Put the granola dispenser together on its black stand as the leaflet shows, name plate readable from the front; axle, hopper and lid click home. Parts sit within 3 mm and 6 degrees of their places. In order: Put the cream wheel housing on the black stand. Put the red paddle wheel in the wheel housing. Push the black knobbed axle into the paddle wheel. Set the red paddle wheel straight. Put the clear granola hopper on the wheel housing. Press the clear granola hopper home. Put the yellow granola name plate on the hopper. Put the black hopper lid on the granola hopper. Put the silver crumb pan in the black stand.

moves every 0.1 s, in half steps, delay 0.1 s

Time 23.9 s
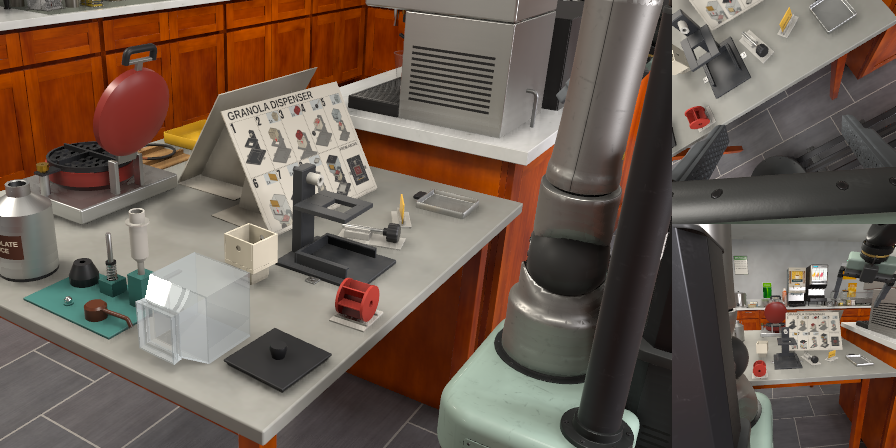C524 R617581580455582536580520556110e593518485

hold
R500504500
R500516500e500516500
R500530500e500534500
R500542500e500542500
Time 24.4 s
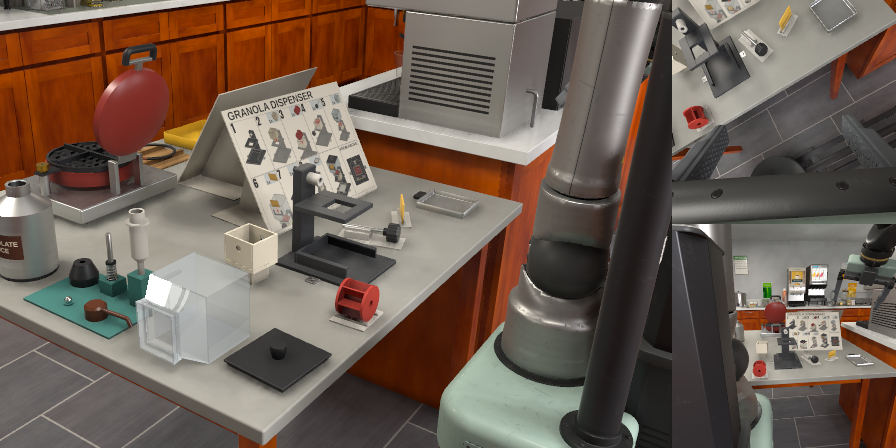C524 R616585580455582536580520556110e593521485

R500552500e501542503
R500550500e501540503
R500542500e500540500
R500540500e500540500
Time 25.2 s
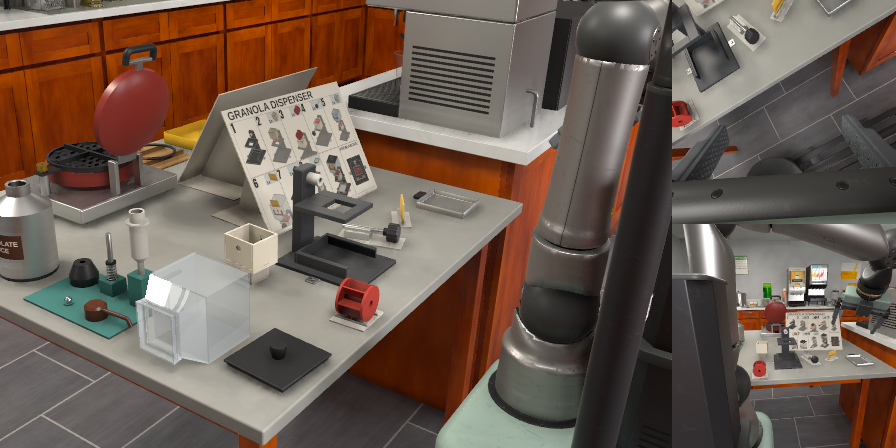C524 R617605580455582536580520556110e593539485

R500532500e501540498
R500522500e499534497
hold
hold
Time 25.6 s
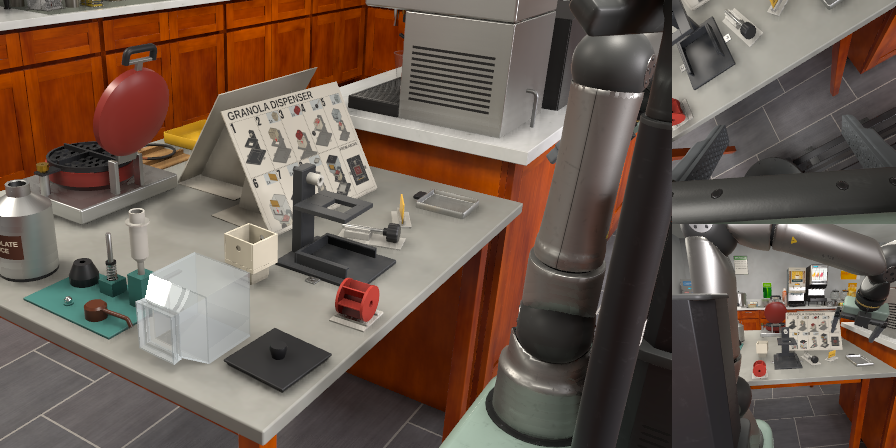C524 R617610580455582536580520556110e593546485

hold
hold
hold
R479506499510484489493
R456512498520466477500
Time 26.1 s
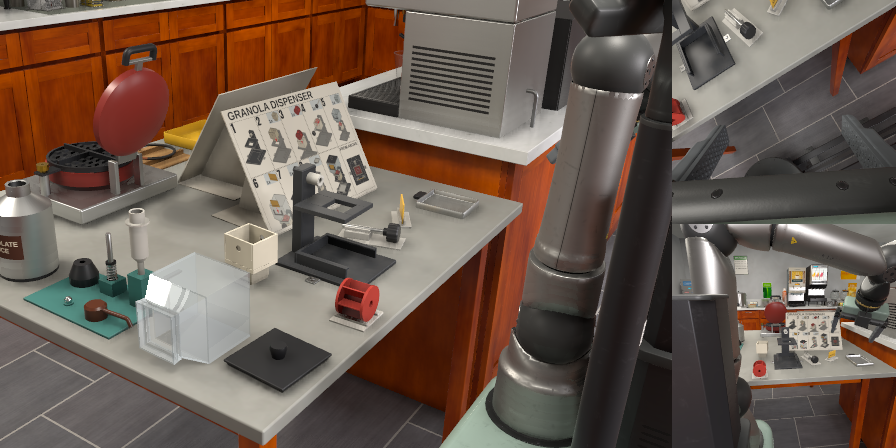C524 R616610580455582536580518557110e593546484

R434516495530452468500
R423520496536442461500
R415520495535436457500
R413520496534434456500
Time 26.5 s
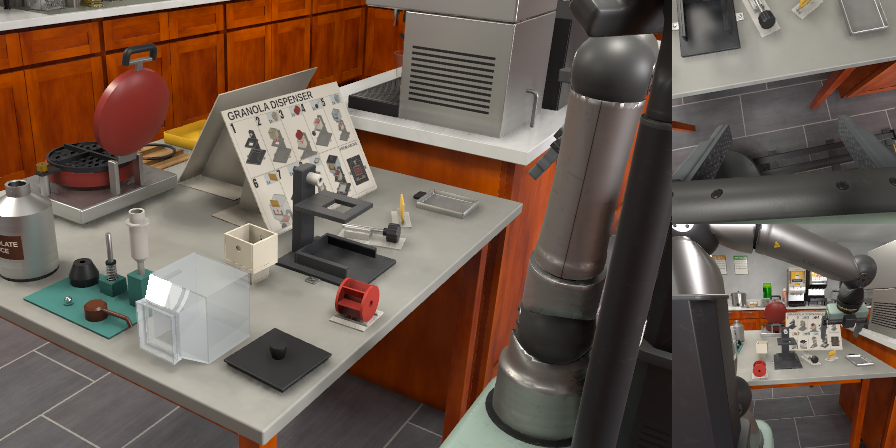C524 R601614579462584540551483584103e590547472

R413520494532432456500
R415520495528432454500
R415520495526432454500
R415520495524432453500
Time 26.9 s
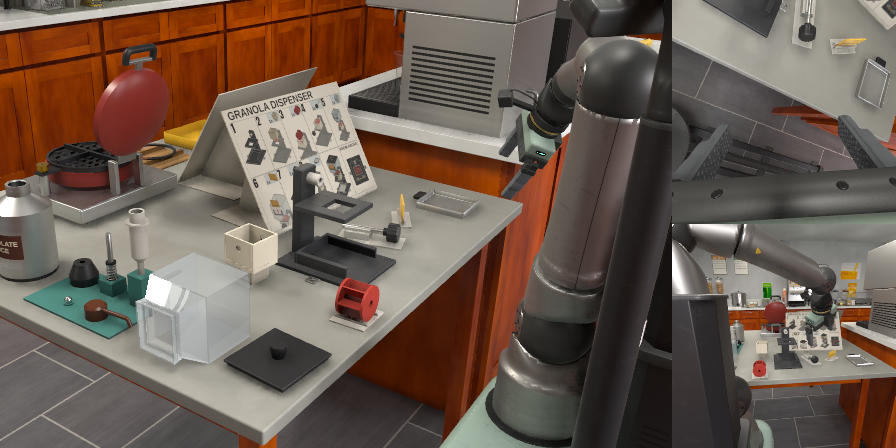C524 R582618578471586542492454589103e590548465

R416520493520432452500
R415522495518432451500
R415522495516430451500
R415522495513430449500
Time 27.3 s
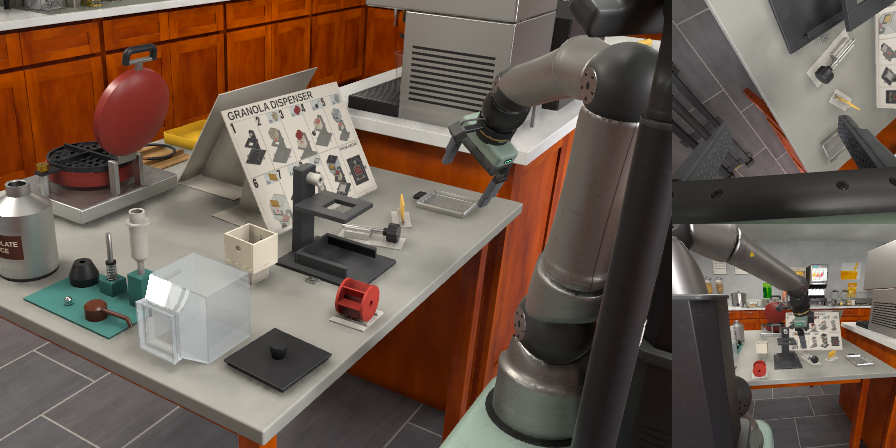C524 R563623577482588543433457560103e591547467

R415520495511432449500
R415520495509434448500
R417520496507432448500
R417520496504432449500
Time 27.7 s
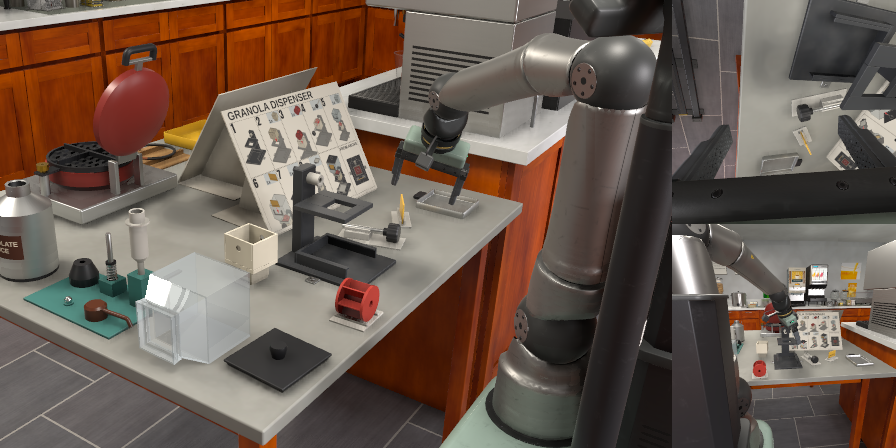C524 R544628576495590544401489512103e588546477

R417520496503434448500
R415520495501434446500
R415520495499432445500
R415520497499432447500
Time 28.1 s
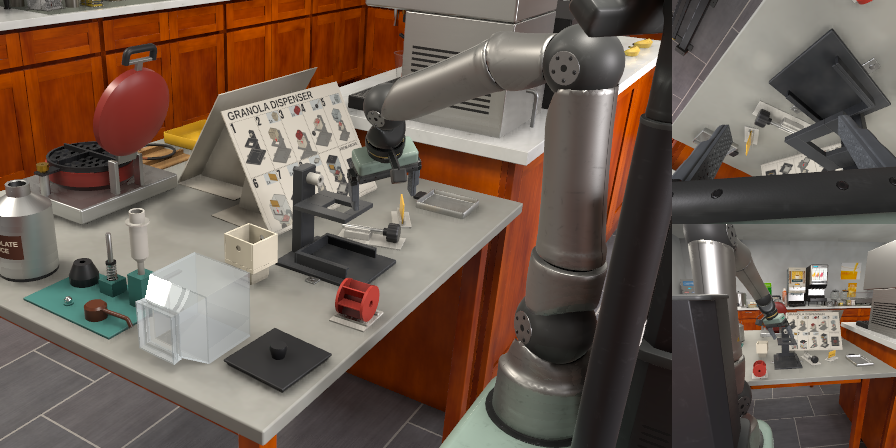C524 R525632575509588546413529461103e581547494

R417520497496434448500
R417518497492434447500e445530589
R415518497491434446500
R415520497489434446500
